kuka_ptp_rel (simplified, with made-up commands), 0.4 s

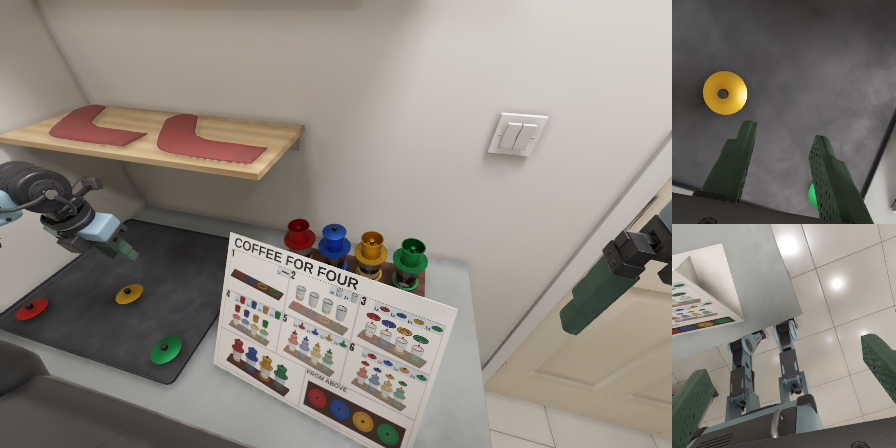R joints 129 50 -77 128 -58 104 -88, 299 -198 414, 0 0 -100, -14 -99 0, 110. L joints 107 90 -99 97 -94 70 15, 415 582 186, 23 3 -97, 12 -99 0, 40. Torso joints 487. Base. Head 15 40. Camera 136 22 619, 74 20 -64, 26 -97 0

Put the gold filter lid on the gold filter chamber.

L: PTP_REL {A1 -8.82, A2 -5.78, A3 -3.98, A4 -17.36, A5 7.74, A6 -9.93, A7 -16.71}
